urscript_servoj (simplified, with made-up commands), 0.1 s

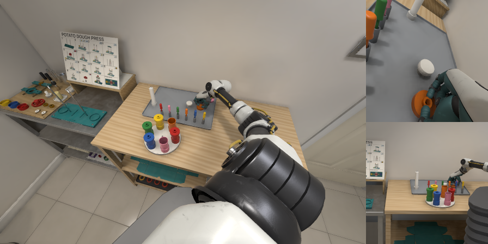R joints 12 55 67 72 -55 -33, 439 -604 11, 0 0 -100, 99 13 0, 6, tips 18 32 106, 18 62 107, 7 44 67, -9 40 59, -21 40 54. Torso joints 400. Base. Head -44 50. Camera 51 -60 648, 45 -45 -77, -70 -72 1
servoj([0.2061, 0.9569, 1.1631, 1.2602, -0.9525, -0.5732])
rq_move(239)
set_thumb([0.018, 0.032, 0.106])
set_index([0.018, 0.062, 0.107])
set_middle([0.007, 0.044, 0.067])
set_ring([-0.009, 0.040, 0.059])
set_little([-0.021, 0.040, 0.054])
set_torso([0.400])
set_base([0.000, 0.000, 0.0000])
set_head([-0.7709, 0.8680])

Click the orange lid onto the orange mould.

servoj([0.1826, 0.9882, 1.2105, 1.2703, -0.9591, -0.5290])
rq_move(255)
set_thumb([0.018, 0.036, 0.104])
set_index([0.019, 0.056, 0.105])
set_middle([0.007, 0.044, 0.064])
set_ring([-0.009, 0.041, 0.056])
set_little([-0.021, 0.041, 0.052])
set_base([0.000, 0.000, 0.0003])
